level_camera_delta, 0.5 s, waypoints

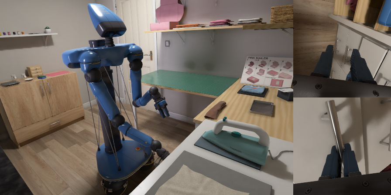R 165 824 823, 65 53 -54, -41 85 34, 12. L 118 643 1244, 38 87 -32, 66 -50 -56, 36. Base. Camera 1380, -2 36 93, 100 6 0

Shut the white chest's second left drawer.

R513500488500501500488 L500500500500500500501 B500500500
